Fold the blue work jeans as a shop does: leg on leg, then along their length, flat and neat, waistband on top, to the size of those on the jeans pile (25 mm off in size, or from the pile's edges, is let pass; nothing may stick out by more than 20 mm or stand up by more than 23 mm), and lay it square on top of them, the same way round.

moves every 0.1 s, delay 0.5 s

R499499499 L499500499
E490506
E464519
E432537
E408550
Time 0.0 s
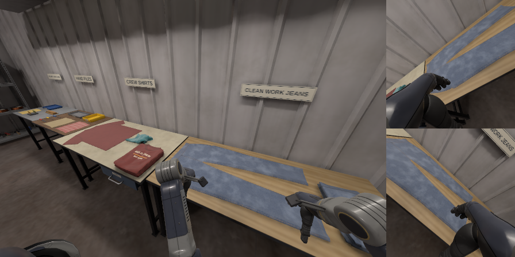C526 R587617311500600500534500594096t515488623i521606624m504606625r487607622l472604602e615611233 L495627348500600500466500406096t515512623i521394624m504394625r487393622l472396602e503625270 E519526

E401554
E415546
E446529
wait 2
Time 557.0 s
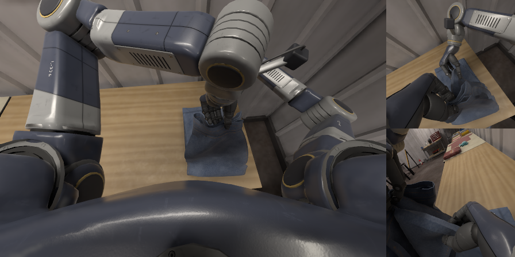C566 R527613310505552414403523508007t515531626i521554626m504552626r487551622l472549609e599585294 L523583289522590462513459410004t515466626i521448626m504447627r487452622l472451610e446536317 E500566

hold
R501498499500501499500
R502497499501503498500 L498498499500500499500
R504495500502505497500 L498498498
R505493500502507495500 L498499498500499499500
R506492500502509494500 L497499498500499498500
R507491500503509494500e513490492 L497498498
R507492501503509494500e513488492 L497498498500500498500
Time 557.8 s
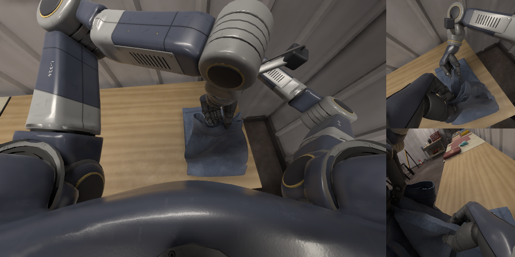C566 R527612310504552414403524510006t516532625i522553626m503553626r487548622l472549609e600584293 L523583289522590462513459410004t515466626i521448626m504447627r487452622l472451610e446536317 E500566

R508493501502510494500 L497499498
R508493500502510494500 L497499498501500498500
R508492500503509494500 L497499498501499498500
R508492499503509494500 L497499498500499498500
R508492498503510494500
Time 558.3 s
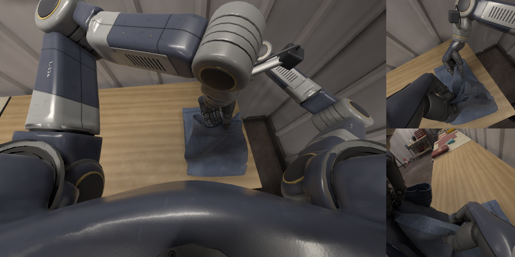C566 R531608311496556417410534527006t515532625i522553626m503553626r487548622l472549609e607580289 L522582289526589463513459410004t515466626i521448626m504447627r487452622l472451610e444537317 E500566

R508492497503510494500 L497499498500500498500
R508492497503509494500
R508493496503509494500e511488487 L497498498500499498500
R509493495502510494500e511487486 L497498498
R509492493502510494500 L497499498501499498500
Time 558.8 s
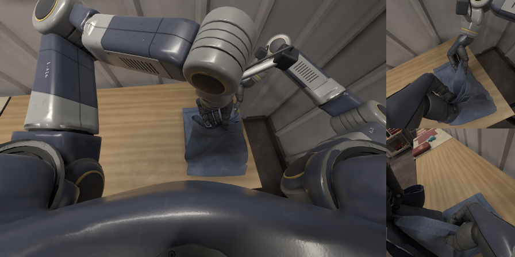C566 R536605312489560421420541543006t514533625i522553626m503553626r487548622l472549609e613575282 L522583289528589463512459410004t515466626i521448626m504447627r487452622l472451610e442538317 E500566

R509492493503509494500m501493497 L497499498
R510492491503509494500 L497499498500500498500
R510492491502510494500 L497499498
R509492490502510494500 L497499498500500499500
R509492488503509494500 L497499498
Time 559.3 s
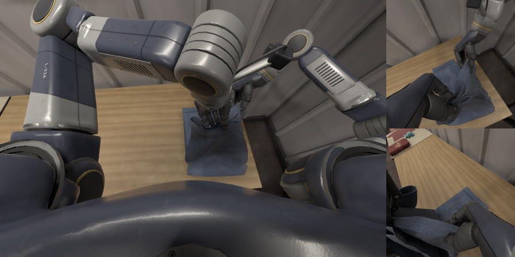C566 R541601310481566427435547559006t513533625i522553626m503554626r487548622l472549609e620569274 L521583288531588464512459410004t515466626i521448626m504447627r487452622l472451610e440539317 E500566

R509491487503509493500
R509491486503509493500 L498499498
R508491485502509494500e506484478 L497499498
R508491485502509494500 L497499498
R507490484503509494500 L497499498
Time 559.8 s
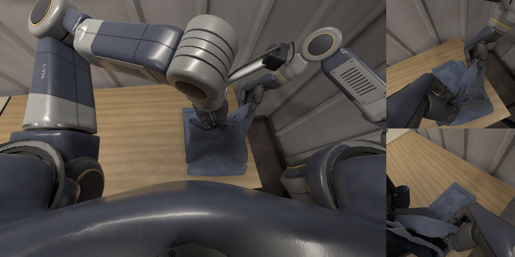C566 R546598306477572435453550573006t513533625i522553626m503554626r487548622l472549609e624563263 L520583288534587465511459409004t515466626i521448626m504447627r487452622l472451610e439539317 E500566

R505490483503510494500 L497499498
R504491485502509494500 L497499498
R503492486501507495500 L497499498
R502493489501506496500 L497499498
R502495492501504497500
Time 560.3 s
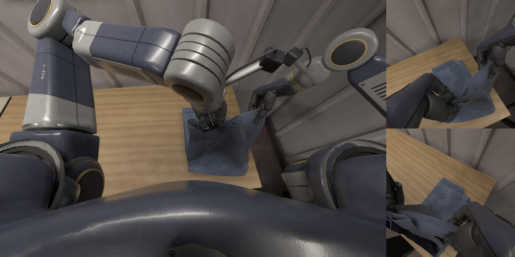C566 R552594299475579444473550582005t512533625i522553626m503554627r487549622l472549609e627556250 L520584288534587465511459409004t515466626i521448626m504447627r487452622l472451610e438540318 E500566

R501497495501502498500
hold
R499498499
hold
hold
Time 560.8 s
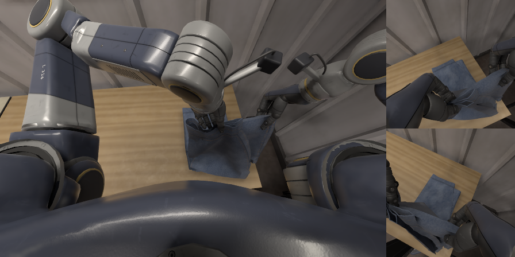C566 R554591292475583451490548587005t512533625i522553626m503554627r487549622l472549609e627551242 L519584287534587465511459409004t515466626i521449626m504447627r487452622l472451610e438540318 E500566

hold
hold
hold
hold
hold
hold
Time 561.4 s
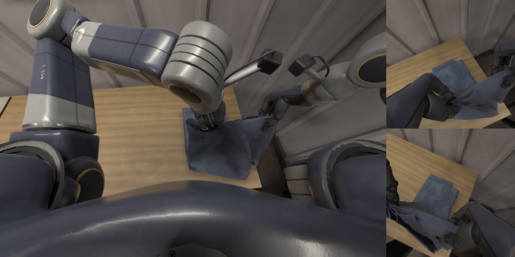C566 R554590291475584451491548587005t512533625i522553626m503554627r487549622l472549609e627551242 L519584287534587465511459409004t515466626i521449626m504447627r487452622l472451610e438540318 E500566

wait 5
R499501498
R498503497501500500500
R497504497
R497505496501500500500
R497505496502500500500 L498499499500500499500
R498504497
R498502498
hold
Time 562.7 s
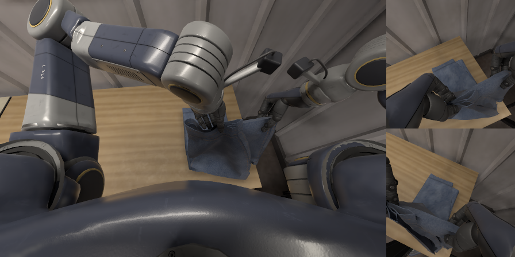C566 R553592291475584452491547588005t512533625i522553626m503554627r487549622l472549609e627552241 L519584287534587465511459409004t515466626i521449626m504447627r487452622l472451610e438540318 E500566

hold
hold
hold
R499496498e500494499 L499495499e499495499
R499490498e500488499 L499489499e499487499
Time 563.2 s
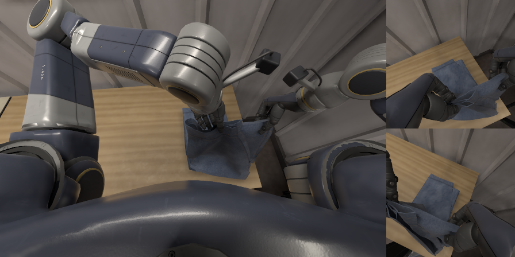C566 R553594290475585454491546588005t512533625i522553626m503554627r487549622l472549609e627554240 L519584287534587465511459409004t515466626i521449626m504447627r487452622l472451610e437540318 E500566

R499482499e500482500 L498481498e499481499
R499476499e500478501 L498475498e500478499
R498472499e500476502 L498472499e500477499
R499474499e500477501 L498474499e500478500
R499478499e500479500 L498477499e500479500
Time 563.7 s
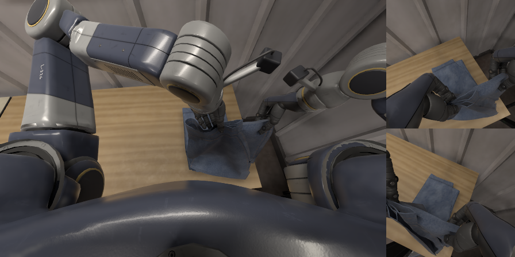C566 R553594290475585454491546588005t512533625i522553626m503554627r487549622l472549609e627553239 L519583287534587465511459409004t515466626i521449626m504447627r487452622l472451610e437539317 E500566

R499479499e500479500 L499478499e500479500
R499480498e500479500 L499480499e500480500
R499485498e500483499 L498485498e499483500
L498493498
hold
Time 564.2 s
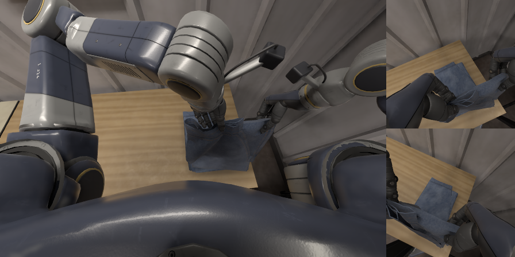C566 R553592290474585454491546589005t512533625i522553626m503554627r487549622l472549609e627552240 L519582287534587465511459409004t515466626i521449626m504447627r487452622l472451610e437538317 E500566

hold
hold
hold
hold
hold
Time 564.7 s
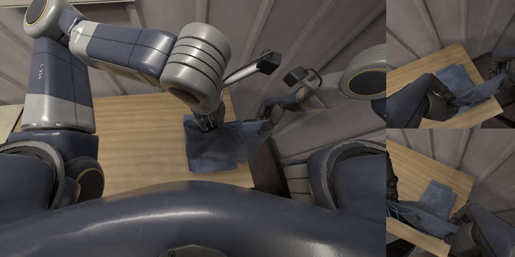C566 R553594290475585454491546588005t512533625i522553626m503554627r487549622l472549609e627553239 L519584287534587465511459409004t515466626i521449626m504447627r487452622l472451610e437539317 E500566

hold
hold
hold
hold
hold
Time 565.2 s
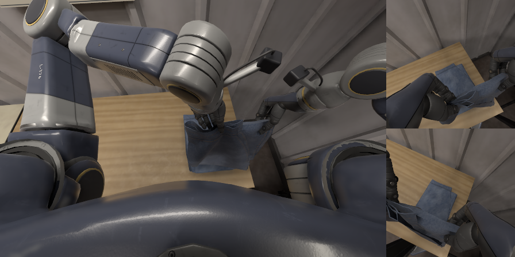C566 R553594290475585454491546588005t512533625i522553626m503554627r487549622l472549609e627553239 L519583287534587465511459409004t515466626i521449626m504447627r487452622l472451610e437539317 E500566

hold
hold
hold
hold
hold
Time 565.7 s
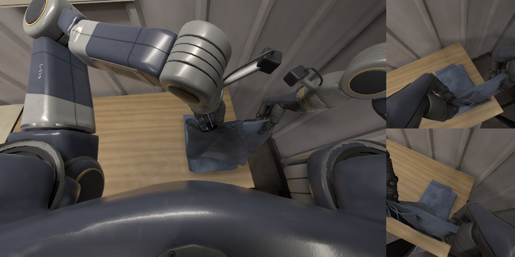C566 R553594290475585454491546588005t512533625i522553626m503554627r487549622l472549609e627553239 L519583287534587465511459409004t515466626i521449626m504447627r487452622l472451610e437539317 E500566

hold
hold
hold
hold
hold
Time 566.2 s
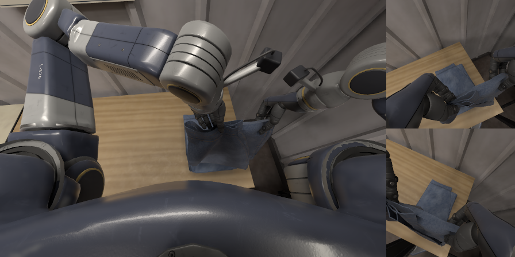C566 R553594290475585454491546588005t512533625i522553626m503554627r487549622l472549609e627553239 L519583287534587465511459409004t515466626i521449626m504447627r487452622l472451610e437539317 E500566

hold
hold
hold
hold
hold
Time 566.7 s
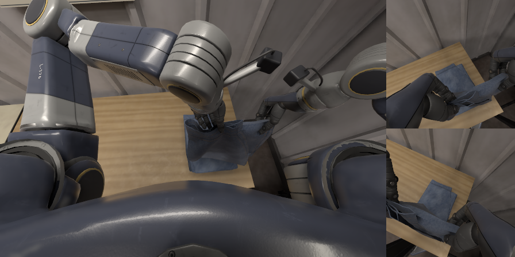C566 R553594290475585454491546588005t512533625i522553626m503554627r487549622l472549609e627553239 L519583287534587465511459409004t515466626i521449626m504447627r487452622l472451610e437539317 E500566

hold
hold
hold
hold
hold
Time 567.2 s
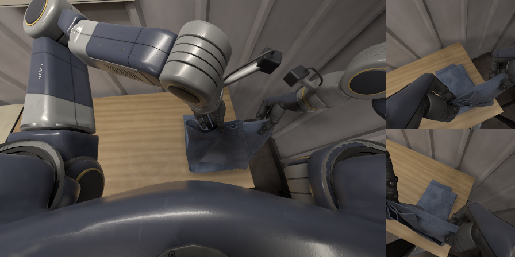C566 R553594290475585454491546588005t512533625i522553626m503554627r487549622l472549609e627553239 L519583287534587465511459409004t515466626i521449626m504447627r487452622l472451610e437539317 E500566

hold
hold
hold
hold
hold
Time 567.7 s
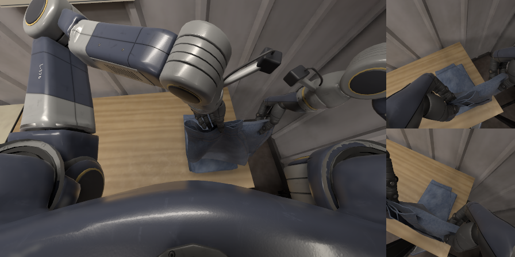C566 R553594290475585454491546588005t512533625i522553626m503554627r487549622l472549609e627553239 L519583287534587465511459409004t515466626i521449626m504447627r487452622l472451610e437539317 E500566

hold
hold
hold
hold
hold
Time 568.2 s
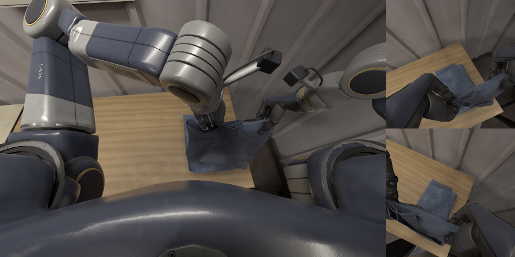C566 R553594290475585454491546588005t512533625i522553626m503554627r487549622l472549609e627553239 L519583287534587465511459409004t515466626i521449626m504447627r487452622l472451610e437539317 E500566

hold
hold
hold
hold
hold
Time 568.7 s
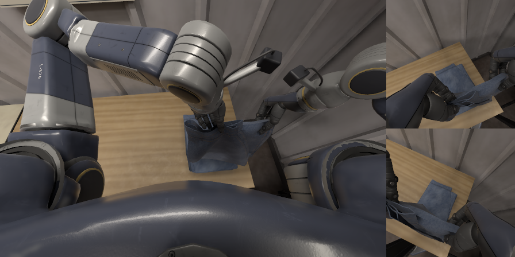C566 R553594290475585454491546588005t512533625i522553626m503554627r487549622l472549609e627553239 L519583287534587465511459409004t515466626i521449626m504447627r487452622l472451610e437539317 E500566

hold
hold
hold
hold
hold
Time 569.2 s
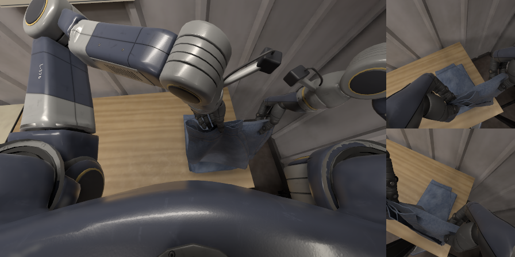C566 R553594290475585454491546588005t512533625i522553626m503554627r487549622l472549609e627553239 L519583287534587465511459409004t515466626i521449626m504447627r487452622l472451610e437539317 E500566

hold
hold
hold
hold
hold
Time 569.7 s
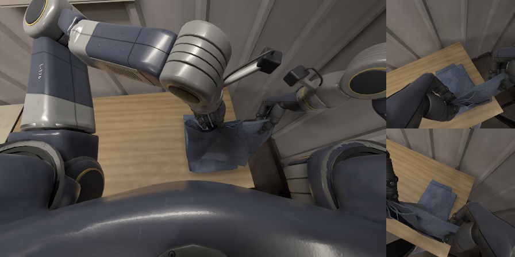C566 R553594290475585454491546588005t512533625i522553626m503554627r487549622l472549609e627553239 L519583287534587465511459409004t515466626i521449626m504447627r487452622l472451610e437539317 E500566

hold
hold
hold
hold
hold
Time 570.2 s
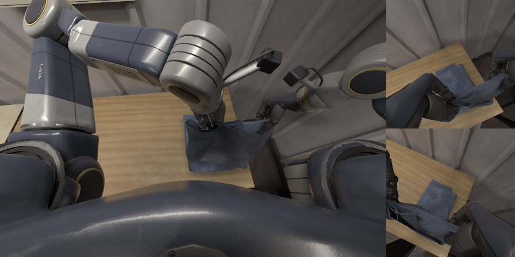C566 R553594290475585454491546588005t512533625i522553626m503554627r487549622l472549609e627553239 L519583287534587465511459409004t515466626i521449626m504447627r487452622l472451610e437539317 E500566

hold
hold
hold
hold
hold
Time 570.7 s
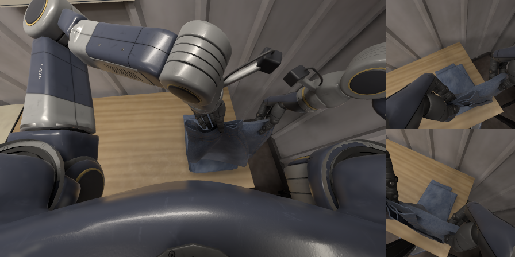C566 R553594290475585454491546588005t512533625i522553626m503554627r487549622l472549609e627553239 L519583287534587465511459409004t515466626i521449626m504447627r487452622l472451610e437539317 E500566

hold
hold
hold
hold
hold
